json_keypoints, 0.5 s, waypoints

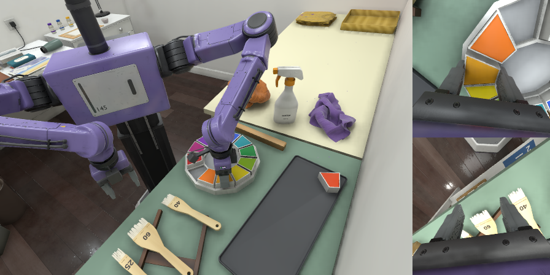R 382 -45 983, 0 0 -100, -22 97 0, 67. L 412 265 912, 0 0 -100, -97 25 0, 58. Base. Camera 852 141 1534, -71 14 -69, 30 94 -12
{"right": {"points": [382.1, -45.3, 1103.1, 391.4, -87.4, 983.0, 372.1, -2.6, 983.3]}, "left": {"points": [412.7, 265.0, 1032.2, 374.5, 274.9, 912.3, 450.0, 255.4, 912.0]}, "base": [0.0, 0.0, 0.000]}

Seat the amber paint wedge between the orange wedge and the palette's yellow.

{"right": {"points": [381.6, -45.3, 1103.2, 391.1, -87.6, 983.1, 371.6, -2.3, 983.4]}, "left": {"points": [412.5, 265.4, 1023.9, 367.4, 277.0, 903.9, 457.4, 253.8, 903.8]}}
